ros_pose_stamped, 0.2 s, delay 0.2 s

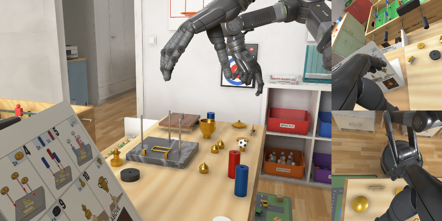R 247 -493 937, 0 -44 -90, -62 70 -35, 96, tips 15 -12 123, 24 105 124, 6 106 125, -10 40 66, -22 39 60. L 509 31 1050, 0 0 -100, -100 0 0, 96, tips 15 12 123, 21 -106 124, 4 -106 125, -13 -107 122, -28 -104 102. Base. Camera 596 604 1125, -4 -97 -25, -100 5 0
right_pose: {position: {x: 0.2471, y: -0.4931, z: 0.9372}, orientation: {x: 0.320, y: -0.920, z: 0.215, w: 0.076}}
right_gripper: {position: 0.0960}
right_thumb: {thumb_x: 0.0151, thumb_y: -0.0123, thumb_z: 0.1230}
right_index: {index_x: 0.0239, index_y: 0.1054, index_z: 0.1244}
right_middle: {middle_x: 0.0059, middle_y: 0.1063, middle_z: 0.1253}
right_ring: {ring_x: -0.0097, ring_y: 0.0399, ring_z: 0.0663}
right_little: {little_x: -0.0217, little_y: 0.0392, little_z: 0.0600}
left_pose: {position: {x: 0.5087, y: 0.0312, z: 1.0498}, orientation: {x: 0.707, y: -0.707, z: -0.001, w: 0.000}}
left_gripper: {position: 0.0960}
left_thumb: {thumb_x: 0.0151, thumb_y: 0.0120, thumb_z: 0.1231}
left_index: {index_x: 0.0211, index_y: -0.1057, index_z: 0.1242}
left_middle: {middle_x: 0.0040, middle_y: -0.1062, middle_z: 0.1253}
left_ring: {ring_x: -0.0125, ring_y: -0.1069, ring_z: 0.1216}
left_little: {little_x: -0.0281, little_y: -0.1044, little_z: 0.1022}
base: {forward: 0.0000, left: 0.0000, turn_left: 0.000}

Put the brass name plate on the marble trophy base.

right_pose: {position: {x: 0.2270, y: -0.4913, z: 0.9319}, orientation: {x: 0.468, y: -0.878, z: 0.093, w: 0.044}}
right_thumb: {thumb_x: 0.0149, thumb_y: -0.0120, thumb_z: 0.1231}
right_index: {index_x: 0.0231, index_y: 0.1056, index_z: 0.1242}
right_ring: {ring_x: -0.0097, ring_y: 0.0397, ring_z: 0.0662}
right_little: {little_x: -0.0216, little_y: 0.0393, little_z: 0.0600}
left_pose: {position: {x: 0.5089, y: 0.0312, z: 1.0498}, orientation: {x: 0.707, y: -0.707, z: -0.001, w: 0.000}}
base: {forward: 0.0000, left: -0.0001, turn_left: 0.000}
